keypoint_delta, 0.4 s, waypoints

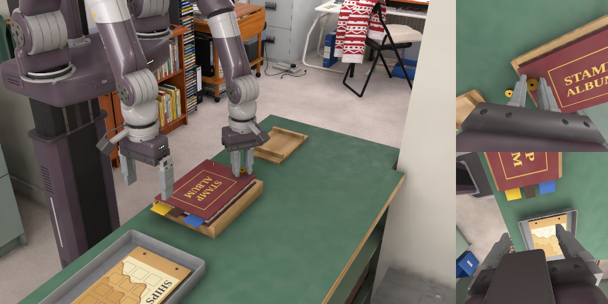R -173 581 868, 1 100 0, 83 -1 -55, 94. L 33 676 1083, 0 100 -1, -93 0 -37, 24. Base. Camera 747, 0 50 87, 100 1 0

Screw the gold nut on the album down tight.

R500500500 L499500500522500515480500485 B500500500
